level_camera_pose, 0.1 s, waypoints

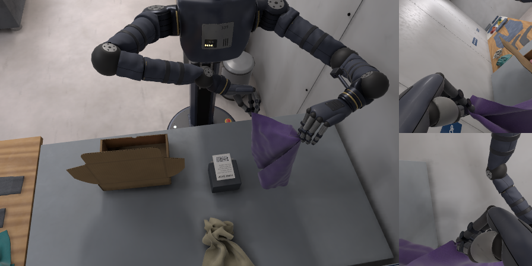R 213 865 580, 47 63 -62, 86 -17 48, 0, tips 16 42 125, 22 50 126, 5 50 127, -12 47 122, -28 49 109. L 316 717 405, -35 85 -38, 85 46 24, 0, tips 11 -50 123, 22 -49 125, 1 -51 126, -12 -47 121, -28 -49 109. Base. Camera 1196, 2 87 49, 100 -3 0
R553716395547563438586483548000t500500500i500500500m500500500r500500500l500500500 L579679351465585462585546524000t500500500i500500500m500500500r500500500l500500500 B500500500

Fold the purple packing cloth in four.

R551706403544568441588482545000t504534482i496480490m500488493 L578684348469586460586543526000t509469483i497520491m503512494
